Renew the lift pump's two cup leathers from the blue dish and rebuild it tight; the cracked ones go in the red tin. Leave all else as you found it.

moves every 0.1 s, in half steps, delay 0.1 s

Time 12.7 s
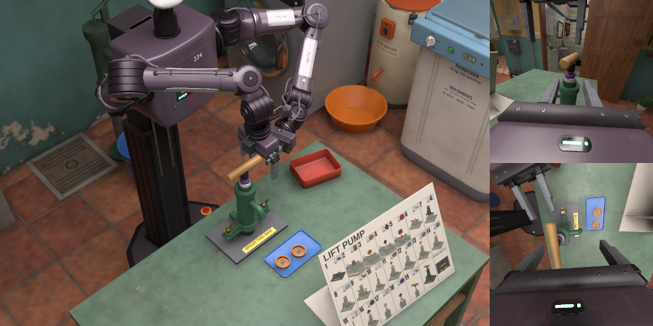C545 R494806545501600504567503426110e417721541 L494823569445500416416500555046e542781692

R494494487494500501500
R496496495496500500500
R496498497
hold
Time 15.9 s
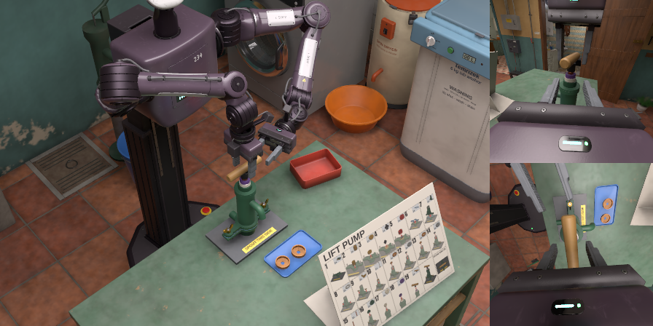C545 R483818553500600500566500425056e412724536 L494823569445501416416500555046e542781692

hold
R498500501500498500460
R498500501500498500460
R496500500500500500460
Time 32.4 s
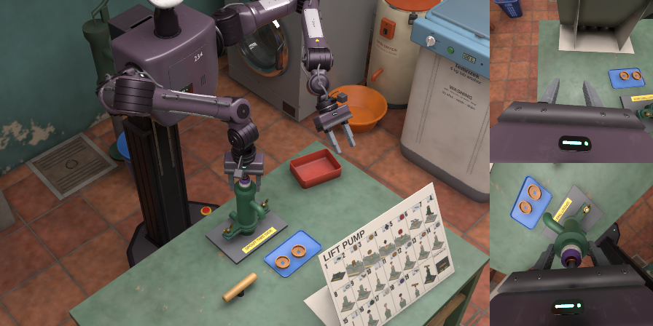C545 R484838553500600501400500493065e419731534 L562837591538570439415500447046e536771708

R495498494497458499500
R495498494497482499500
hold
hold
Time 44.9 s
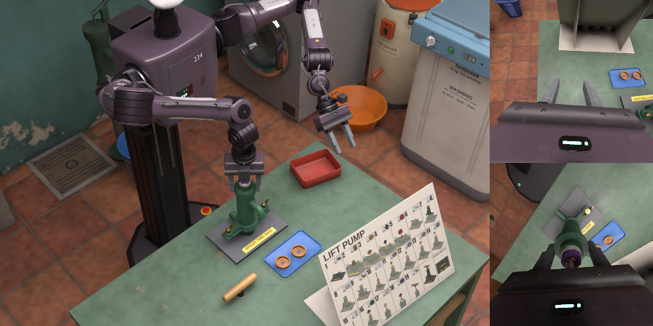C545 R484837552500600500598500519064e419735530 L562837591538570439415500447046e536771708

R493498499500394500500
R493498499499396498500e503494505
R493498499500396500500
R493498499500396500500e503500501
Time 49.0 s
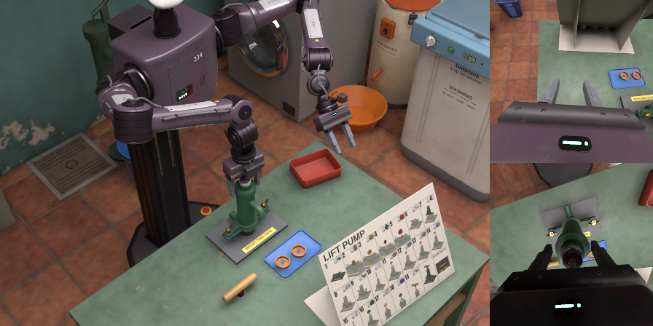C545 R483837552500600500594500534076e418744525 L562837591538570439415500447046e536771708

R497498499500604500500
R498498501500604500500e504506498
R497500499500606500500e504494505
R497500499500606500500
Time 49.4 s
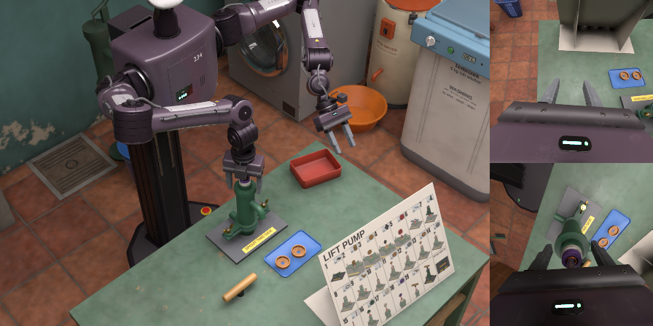C545 R483837552500600500589500455076e418744525 L562837591538570439415500447046e536771708

R496498502500604500500e503500501
R496500502500604500500e502494504
R497498499500604500500
R497498499500592500500e504506498
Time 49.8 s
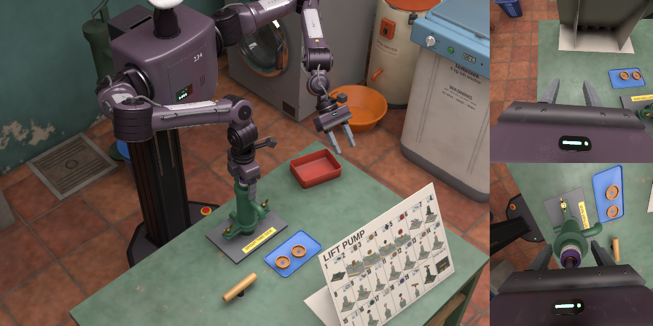C545 R483837552500600500530500405076e418744524 L562837591538570439415500447046e536771708

R496500500500576500473e504490507
R496500502500546500500
R496498502500518500500
R497498499499506498500
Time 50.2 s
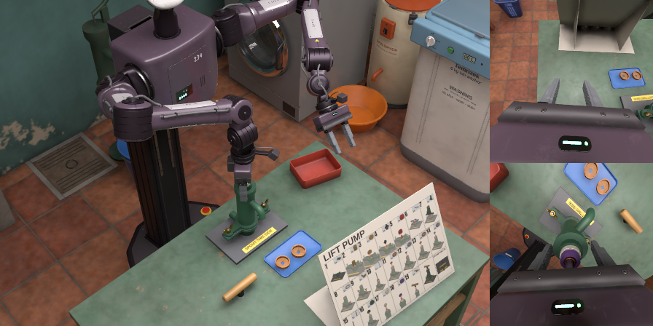C545 R483837552500600500492500400076e418743525 L562837591538570439415500447046e535771708

hold
R497500499500500500500
hold
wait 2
R496500497500468500500
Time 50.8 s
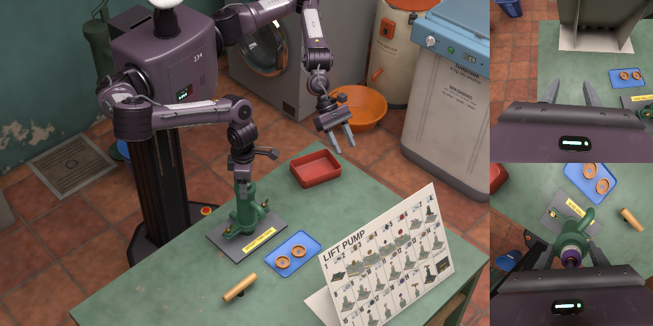C545 R483837553500600500491500400064e418743525 L562837591538570439415500447046e536771708

R496498497500434500500
R496498497500412500500e506480513
R496498497500400500500
R496498497500394500500
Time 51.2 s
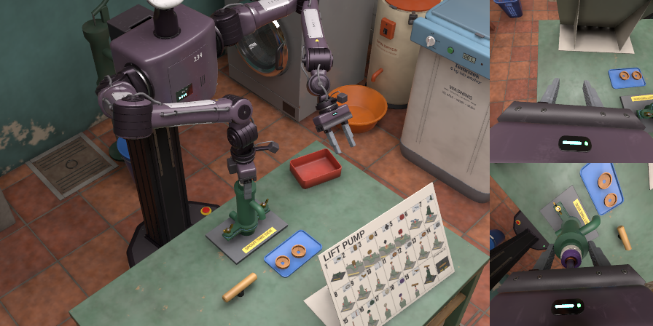C545 R483837553500600500542500409064e418740527 L562837591538570439415500447046e536771708

R496498497500392500500e505478515
R496498500500394500500
R496500500500394500500
R496500500500394500500e506478517
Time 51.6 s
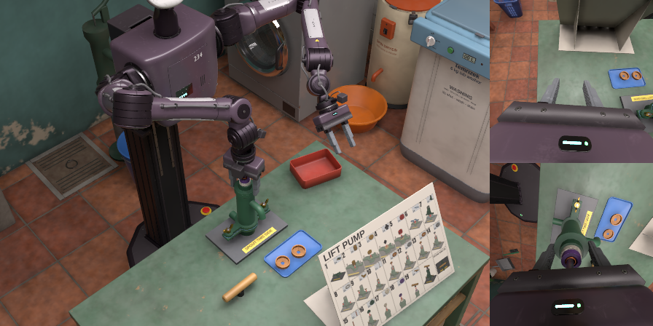C545 R483837552500600500595500469064e419736530 L562837591538570439415500447046e536771708

R495500498500396500500
R495500498500396500500
R493500499500394500500e504494507
R493500499500394500500
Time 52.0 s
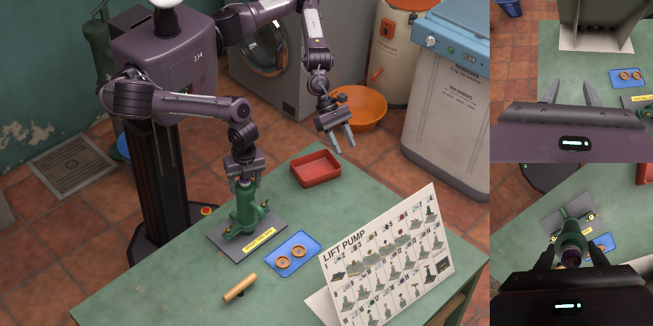C545 R484837552500600500588500547064e419732533 L562837591538570439415500447046e536771708

R493500499500396500500e504498503
R493500499500396500500e502502499
R493500499500394500500e503506496
R492500497500394500500
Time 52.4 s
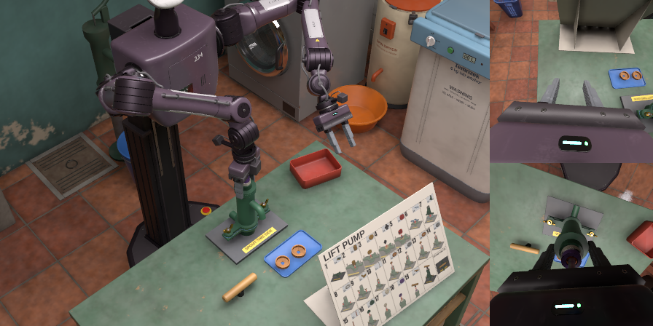C545 R484837553500600500526500596064e419731533 L562837591538570439415500447046e536771708

R492500497500394500500e504498503
R492500497500394500500e503506496
R492500497500396500500
R491500495500396500500e504504498
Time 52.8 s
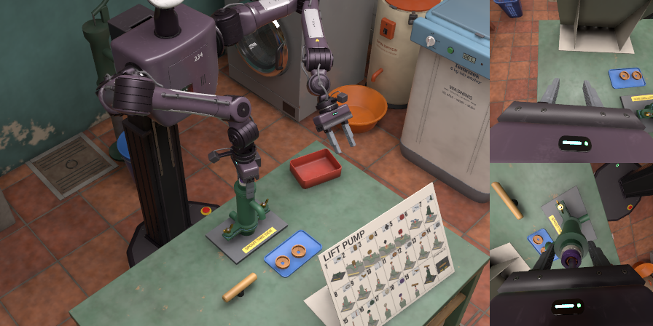C545 R484837553500600500448500585064e419731533 L562837591538570439415500447046e536771708

R493500495498394501500e504502500
R493500495498394501500e504504500
R493500495498398501500e505500502
R493500495498410501500
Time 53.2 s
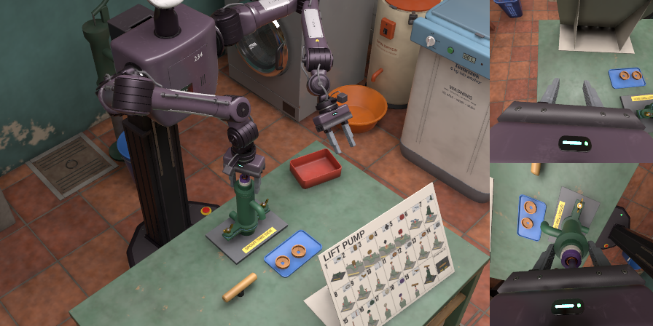C545 R484837553500600500402500520064e419731533 L562837591538570439415500447046e536771708

R494498496498426501500
R496496495498456501500
R496494495
R496492495
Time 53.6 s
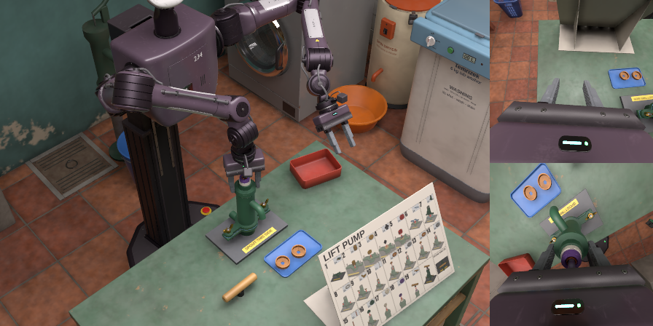C545 R483837553500600500403500475064e419729535 L562837591538570439415500447046e536771708

R496490495
hold
hold
hold
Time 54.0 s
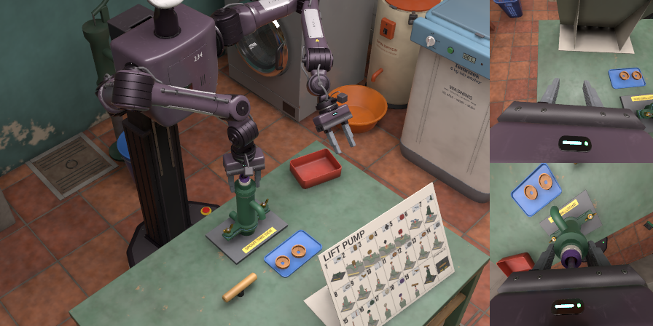C545 R483836553500600500403500475064e419729535 L562837591538570439415500447046e536771708

hold
R497472499
R497442499
R496416502
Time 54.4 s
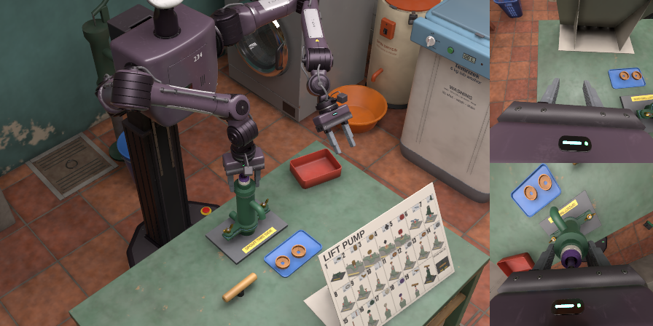C545 R483832552500600500403500476064e416726536 L562837591538570439415500447046e536771708

R495402503
R492416497
R488444490500504500500
R481468480502512499500
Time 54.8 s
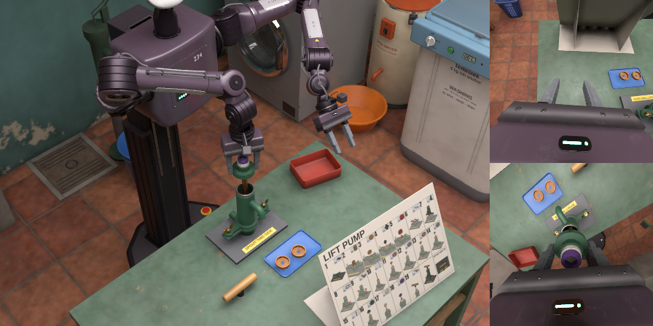C545 R482814552500600500403500476064e409720540 L562837591538569439415500447046e536771708

R474484470502522499500e473498495
R465504461500526500500
R460516459498526501500e473522473
R467520469500524500500e482532467
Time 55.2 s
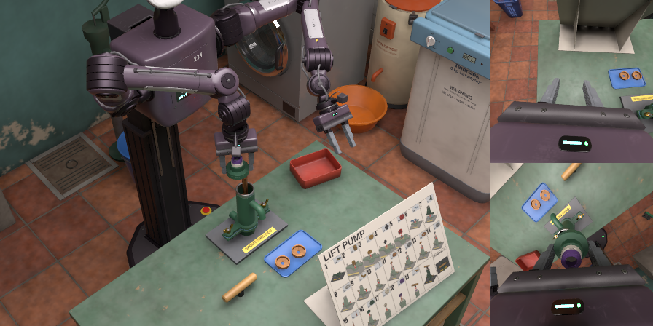C545 R477812545500600500400500492064e402722536 L562837591538570439415500447046e536771708

R479522479500522500500e491526473
R480528481498526501500e495520480
R478536477498530501500e492522479
R475546477500534500500e490534471
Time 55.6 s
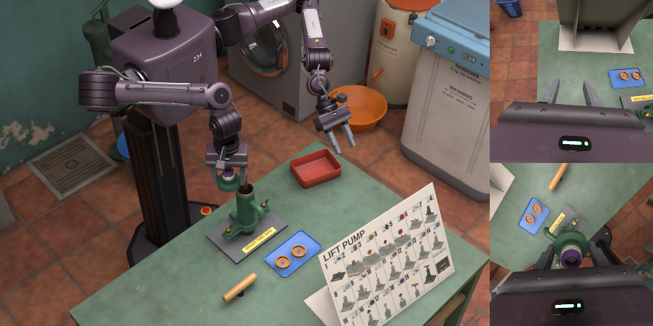C545 R472819539500600500401500512064e399728531 L562837591538570439415500447046e536771708

R473554473499536498500e489548463
R473560471499536498500
R472560474500536500500
R472560476500538500500e490552471
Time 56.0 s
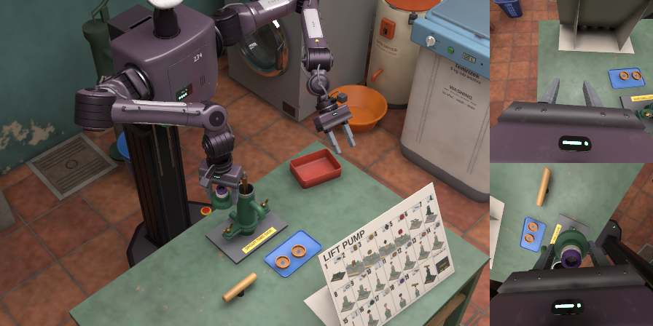C545 R466832533500600500408500539064e396737524 L562837591538570439415500447046e536771708

R474560475500536500500e488558470
R473560473500536500500e486552476
R473560473499536498500e485554478
R473560473499536498500e488548484
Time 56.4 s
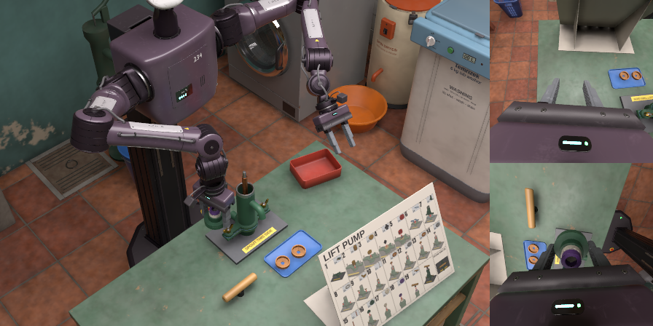C545 R461846527500600500423500564064e392750518 L562837591538570439415500447046e536771708

R473560473500536500500e489542487
R473560473500538500500e485550487
R474560475500536500500e483552488
R474560475500536500500e487552491
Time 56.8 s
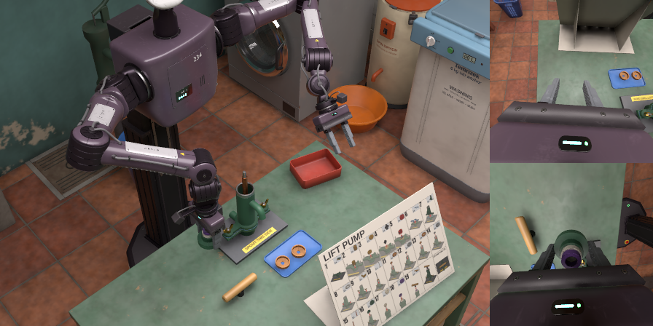C545 R455861521500600500444500583064e388761515 L562837591538570439415500447046e535771708

R473560473498536501500e490548494
R474558475497536499500e489548496
R478556477499534498500e488542497
R482548482500526500500
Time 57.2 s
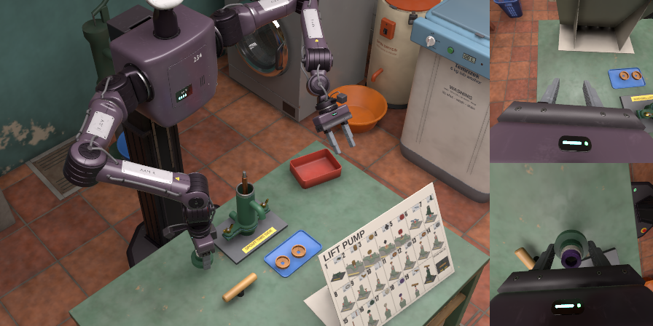C545 R450875514499600500469500595064e385771514 L562837591538570439415500447046e536771708

R488540490500516500500
R494534496
R496530502
R498520501
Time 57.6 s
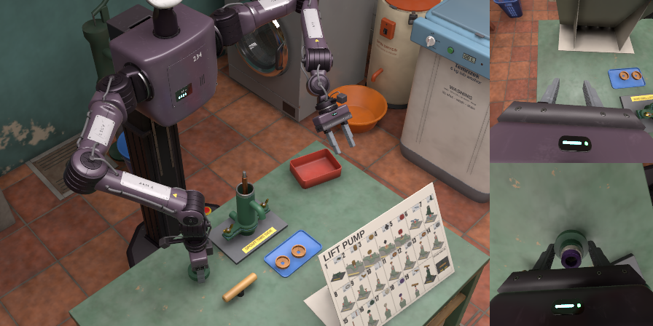C545 R448884512499600500479500598064e386775514 L562837591538570439415500447046e536770708

R498512501500500500522
hold
R499498503
hold
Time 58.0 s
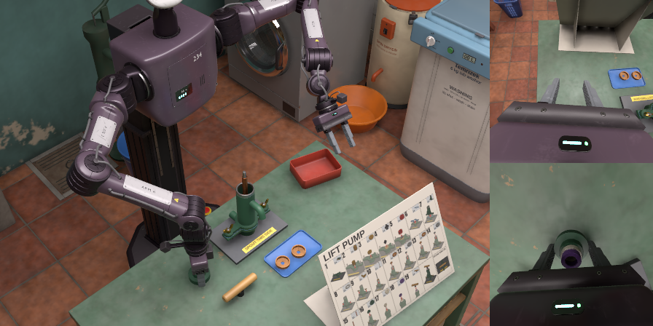C545 R448887512499600500479500598077e387776514 L562837591538570439415500447046e536770708

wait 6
R499498503
hold
hold
hold
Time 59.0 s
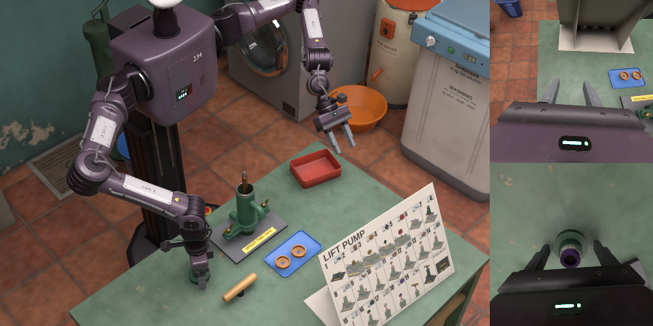C545 R448887512499600500479500598086e387776514 L562837591538570439415500447046e536770708

R499472503
R499442503499500498460
R503418505499500498460
R508404512500496500460
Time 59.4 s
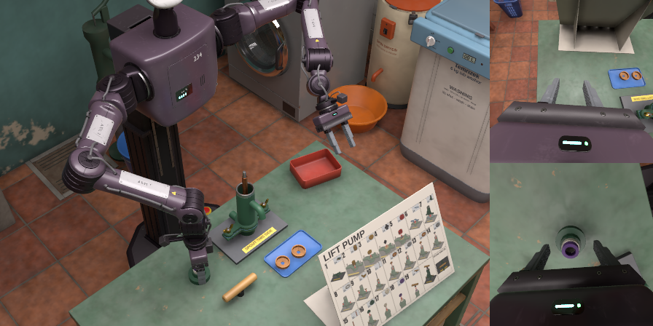C545 R449876513500600500479500598086e383772514 L562837591538570439415500447046e536770708

R524406531501490502500
R539414548501484502500e533462499
R547418555500480500466e546448502
R546420558500480500500e550440507
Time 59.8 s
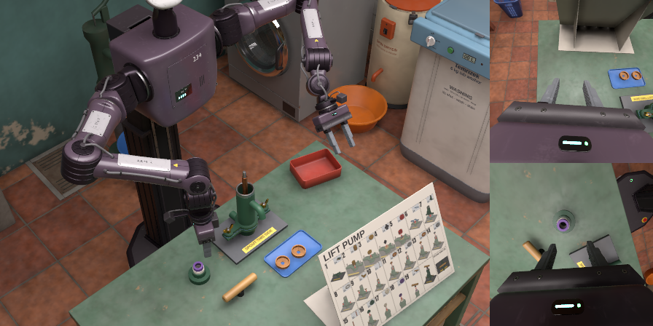C545 R456856521500600500468500595046e387763515 L562837591538570439415500447046e536771708

R547420559500482500500e557434512
R546420558500482500500e557436517
R546420558500480500500e553434523
R546422558500480500500e552426533
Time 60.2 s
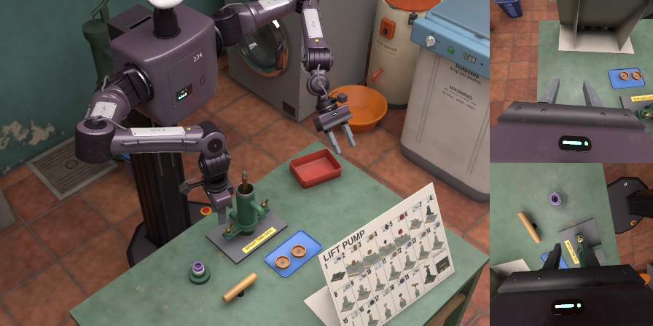C545 R467838534501600499455501589040e398748519 L562837591538570439415500447046e536771708

R547422555502482499500e548428539
R547420555502480499500e546432544
R544422554500482500500e543438546
R540430550500484500500e538452541
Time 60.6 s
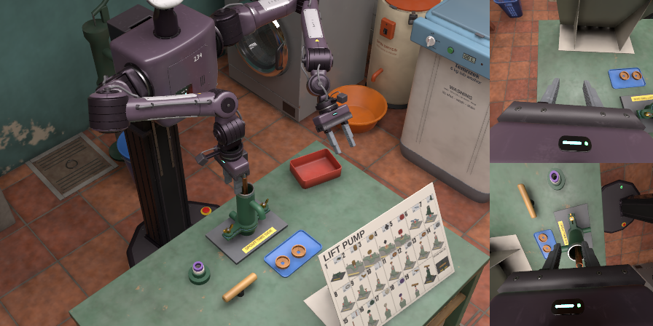C545 R478821547501600499442501582040e407732528 L562837591538570439415500447046e536771708

R529448537502486499500e528470531
R519466524502490499500e519476524
R508480512e512480521
R503488505500498500500e508484516
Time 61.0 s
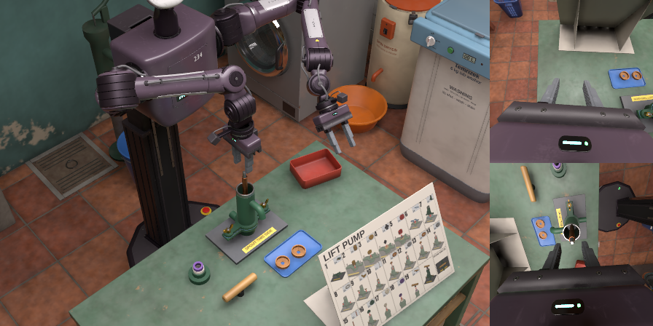C545 R483812553501600500436501577040e411726534 L562837591538570439415500447046e536771708

Re504492509
hold
hold
hold
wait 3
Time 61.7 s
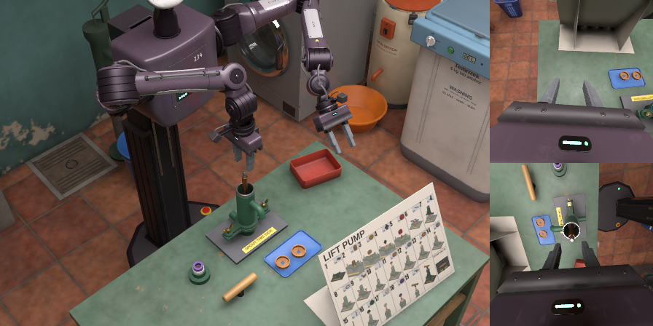C545 R484812553501600500436501577040e411725535 L562837591538570439415500447046e536771708

R496500500
R495500498
hold
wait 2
R496522502
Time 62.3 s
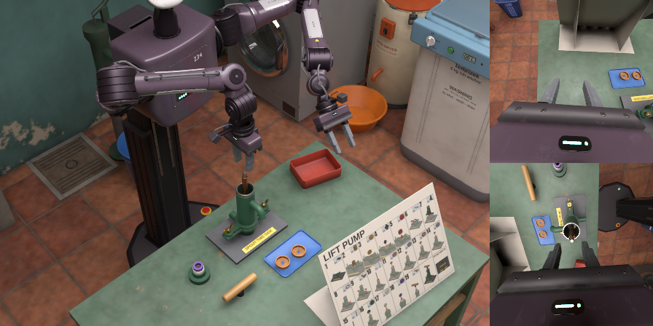C545 R483812553501600500436501577040e411725535 L562837591538570439415500447046e536771708

R496544502
R498546501
R498536501500500500500
R496524502
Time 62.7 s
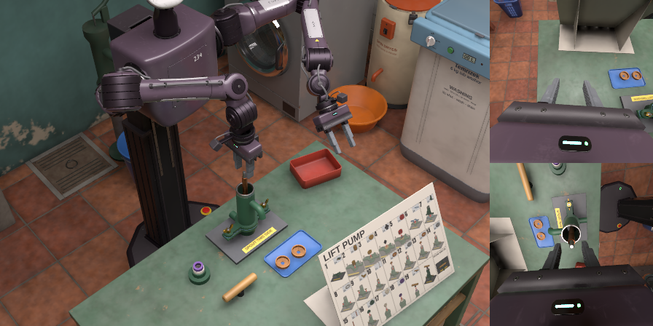C545 R484821553500600500436500577040e414729533 L562837591538570439415500447046e536771708

R496512502
hold
hold
R497498499500500500460
hold
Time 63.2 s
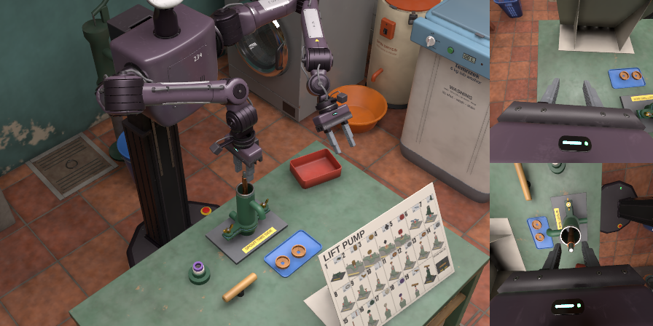C545 R483823553500600500436500577040e414729532 L562837591538570439415500447046e536771708

hold
R496500500
hold
hold
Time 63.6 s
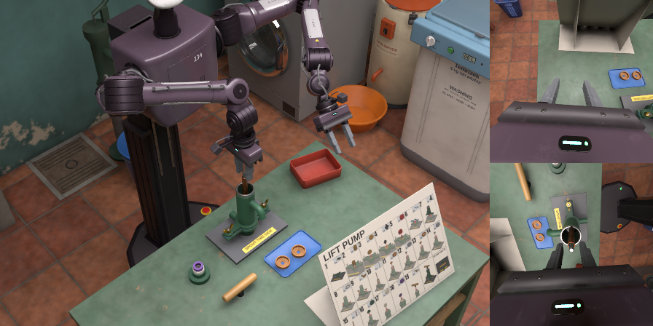C545 R483823553500600500436500577017e414730532 L562837591538570439415500447046e536771708

hold
hold
hold
hold
R497474499
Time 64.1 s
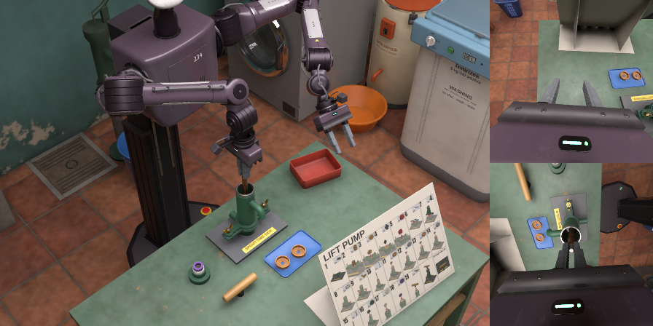C545 R483823553500600500436500577009e414730532 L562837591538570439415500447046e536771708

R497446499
R498416501
R496396502500500500500
R496390502e481448547
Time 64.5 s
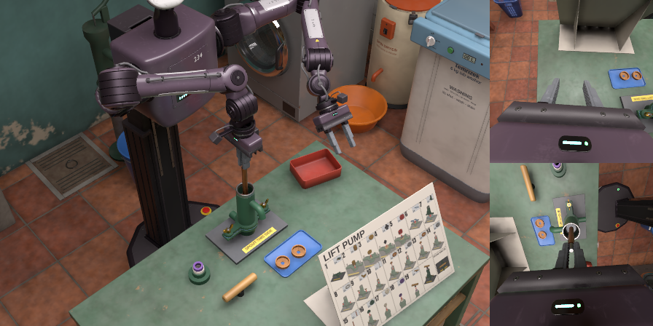C545 R483807553500600500436500577009e410723537 L562837591538570439415500447046e535771708

R499396503e482444558
R503414510e491458551
R508436521500496500500e506474539
R521464543500490500500e525484532
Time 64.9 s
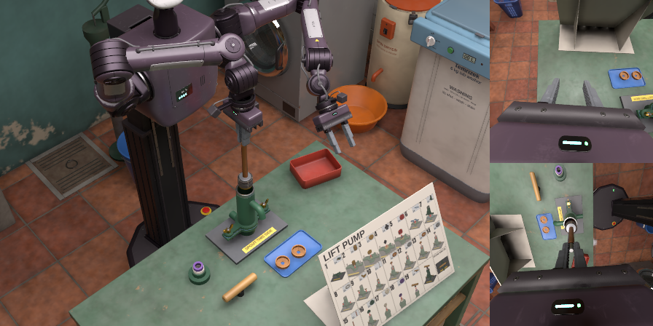C545 R484788555499600500435499576009e408714547 L562837591538570439415500447046e536771708

R534492566499484498500e540492527
R537520575500478500500e551504517
R534544575500476500500e558514509
R528568562500476500500e556524501
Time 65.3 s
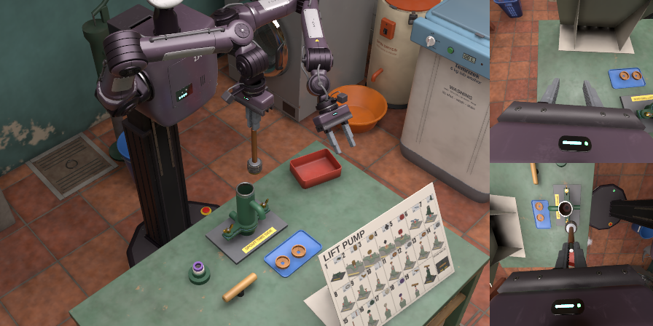C545 R493792571500600500424500565009e418714552 L562837591538570439415500447046e536771708

R521584548502476499500
R517590539502478499500
R515592535500478500500
R512594534500478500500
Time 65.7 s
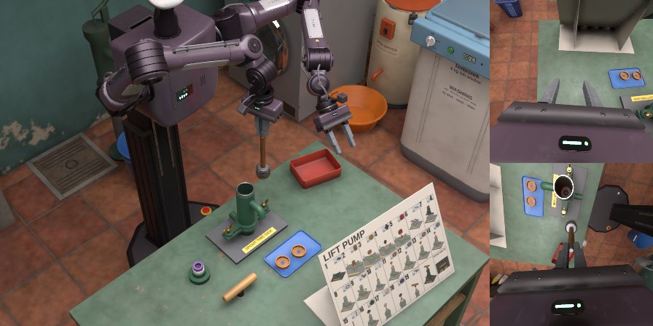C545 R498813580500600500414500551009e430722550 L562837591538570439415500447046e536771708

R515592535500478500500
R514590533500480500500
R512586530500482500500
R506568522500486500500
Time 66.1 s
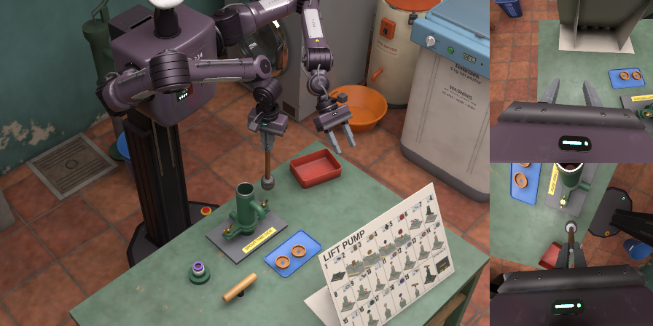C545 R502834588500600500407500537009e442731552 L562837591538570439415500447046e536771708

R501550511500492500500
R497536504500496500500
R498528501
R498518501
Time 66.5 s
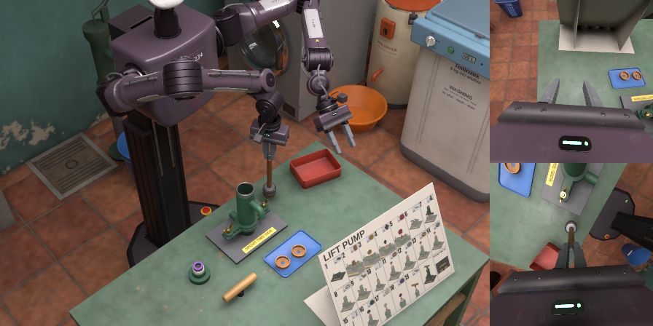C545 R503844590499600500406499533009e447736553 L562837591538570439415500447046e536771708

R496510500500500500523
R496504500
hold
hold
